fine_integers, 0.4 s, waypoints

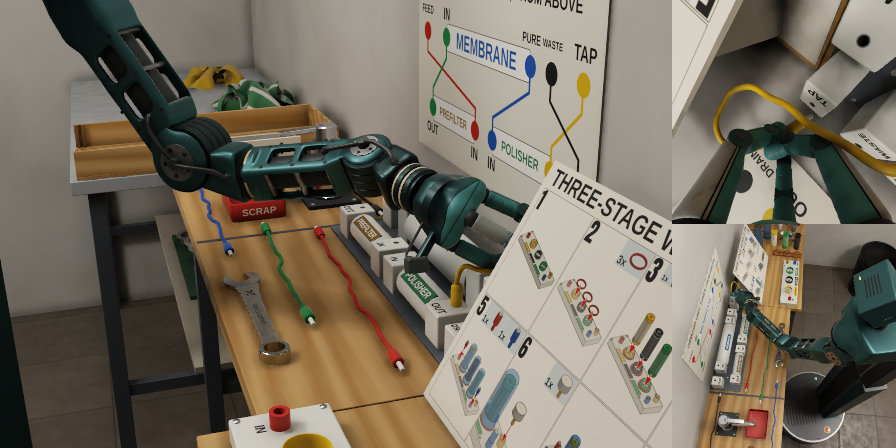R 478 -551 129, 62 -63 -47, 51 78 -36, 7, tips 0 -6 153, -13 -7 128, -12 7 153. Base. Camera -185 -1300 538, 44 83 -34, 88 -48 -3
47767,-55132,12909,3940,21144,-7315,656,0,-620,15268,-1273,-735,12798,-1199,692,15268,0,0,0

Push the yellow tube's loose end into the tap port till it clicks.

46979,-55957,12161,3794,20944,-7606,768,0,1643,13823,-1200,-716,12849,420,-219,14201,-35,0,-1
